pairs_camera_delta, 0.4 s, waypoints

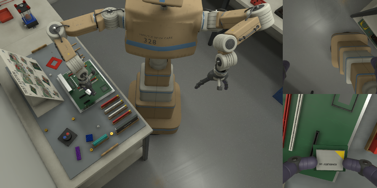R -330 -14 1465, 1 47 88, 79 54 -29, 35, tips 0 -26 130, 0 26 131. L 356 -34 1179, 1 47 88, -100 -4 3, 126, tips 0 75 146, 0 -74 147. Base. Camera 1388, 0 -47 -88

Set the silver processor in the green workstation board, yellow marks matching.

R: position x=+1 y=+1 z=-1 rotation rx=+0.1 ry=+0.0 rz=+0.0 grip=-15 thumb thumb_x=+0 thumb_y=+6 thumb_z=-3 index index_x=+0 index_y=-10 index_z=-4 | L: position x=+1 y=+1 z=+0 rotation rx=+0.1 ry=-0.1 rz=+0.1 | base forward=-8 left=-9 turn_left=-6.6
